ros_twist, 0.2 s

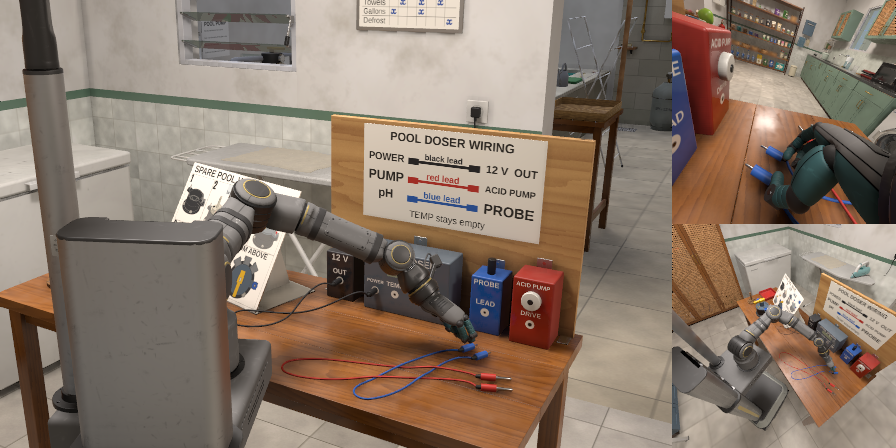R 345 -463 34, 28 -35 -89, -78 -63 0, 10, tips 14 23 91, 14 56 91, 5 37 62. Base. Camera -1040 -353 725, 95 10 -31, 11 -99 0

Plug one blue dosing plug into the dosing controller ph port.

twist: {linear: {x: 0.019, y: -0.020, z: -0.074}, angular: {x: -0.01, y: 0.02, z: -0.07}}
gripper: {position: 0.011}
thumb: {thumb_x: 0.000, thumb_y: 0.000, thumb_z: 0.000}
index: {index_x: 0.000, index_y: 0.000, index_z: 0.000}
middle: {middle_x: 0.000, middle_y: 0.000, middle_z: 0.000}
cmd_vel: {linear: {x: 0.000, y: 0.000}, angular: {z: 0.00}}
